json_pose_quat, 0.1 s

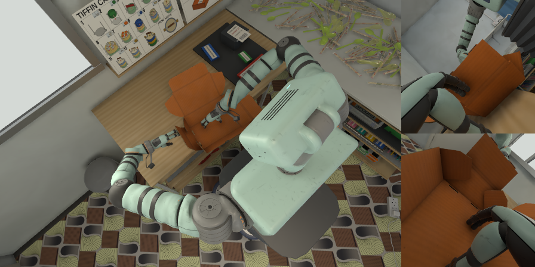R 402 -50 774, 1 1 -100, 42 91 1, 73, tips 12 -4 105, 18 82 105, 4 82 104. L 455 147 820, -10 -67 -73, 12 72 -68, 70, tips 13 2 105, 18 -81 105, 4 -81 106. Base. Camera 67 208 1764, 32 -17 -93, -66 -75 -9
{"right": {"position": [0.402, -0.050, 0.774], "rotation": [0.002, 0.214, 0.977, 0.006], "gripper": 0.073, "thumb": [0.012, -0.004, 0.105], "index": [0.018, 0.082, 0.105], "middle": [0.004, 0.082, 0.104]}, "left": {"position": [0.455, 0.147, 0.820], "rotation": [0.027, -0.073, -0.928, 0.364], "gripper": 0.070, "thumb": [0.013, 0.002, 0.105], "index": [0.018, -0.081, 0.105], "middle": [0.004, -0.081, 0.106]}, "base": [0.000, 0.000, 0.000]}

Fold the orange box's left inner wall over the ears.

{"right": {"position": [0.416, -0.044, 0.768], "rotation": [0.000, 0.214, 0.977, 0.001], "middle": [0.004, 0.083, 0.105]}, "left": {"position": [0.457, 0.160, 0.820], "rotation": [0.026, -0.071, -0.931, 0.358], "gripper": 0.071, "middle": [0.004, -0.080, 0.106]}}
